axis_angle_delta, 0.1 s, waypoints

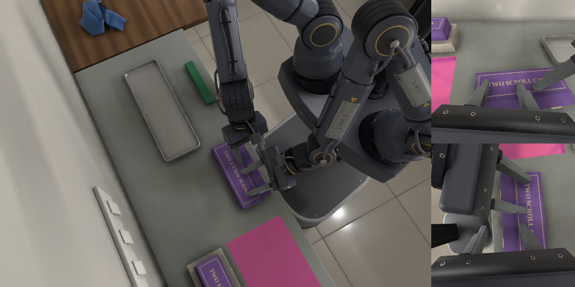R 392 -69 57, 5 41 -91, 98 -19 -3, 61. L 446 -10 49, 71 -30 -64, -39 -92 0, 52. Base. Camera 678 135 1021, -22 -28 -93, -78 62 0

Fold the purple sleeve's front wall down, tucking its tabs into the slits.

right position: 2.0 -0.5 0.1; rotation: 0.42 0.89 0.19 0.6; gripper: 8.3
left position: 0.0 0.0 -0.4; rotation: 0.14 0.13 -0.98 0.5
base: 0.0 0.0 0.0
